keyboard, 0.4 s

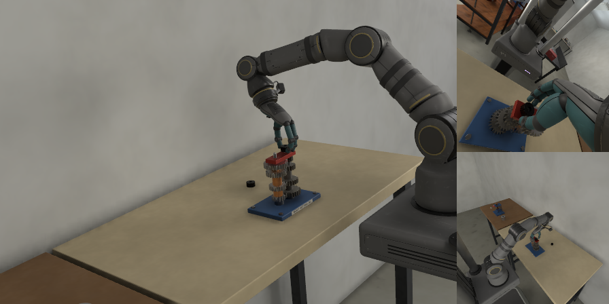R 93 470 1444, 0 100 0, 49 0 -87, 31, tips 12 17 105, 20 61 106, 6 61 105. Base. Camera 624, -3 31 95, 99 11 0

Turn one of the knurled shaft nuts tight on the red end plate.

> a1 e1 x13 thumb 0 5 0 index 1 -11 0 middle 0 -8 0
